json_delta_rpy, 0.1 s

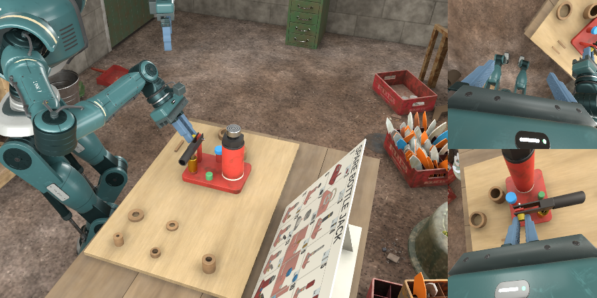R 465 -311 111, 55 -26 -79, -42 -91 0, 12. L 413 -54 287, 0 0 -100, 0 -100 0, 110. Base. Camera 470 -1303 828, 7 79 -61, 100 -9 0

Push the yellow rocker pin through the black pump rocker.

{"right": {"grip": 0.00}}
